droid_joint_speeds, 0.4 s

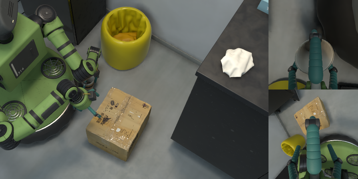R joints 103 26 -86 104 -89 78 -110, 490 6 506, 28 28 -92, 20 -95 -23, 102. L joints 64 -17 136 109 128 74 22, 233 260 78, -2 -36 -93, -69 -67 27, 85. Torso joints 153. Camera 925 -465 1954, -21 40 -89, 84 55 5

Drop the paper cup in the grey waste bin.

[0.00, 0.00, 0.00, 0.00, 0.00, 0.00, 0.00, 0.00, 0.00, 0.00, 0.00, 0.00, 0.00, 0.00, 0.00, 0.30, 0.000]
